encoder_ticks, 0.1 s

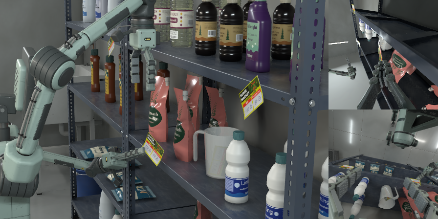R joints 168 25 -137 69 -29 115 -152, 430 -216 708, 0 0 -100, 0 100 0, 116. L joints 25 66 -46 117 -138 -32 -136, 545 130 406, 52 -74 42, 85 41 -34, 0. Torso joints 237. Camera -59 -1636 987, 35 91 -22, 93 -36 1
3956,2329,485,2836,1713,3359,321,116,2333,2794,1530,3380,474,1680,504,0,237

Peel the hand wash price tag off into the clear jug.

3956,2329,485,2836,1713,3359,321,116,2395,2803,1604,3499,539,1950,464,0,237
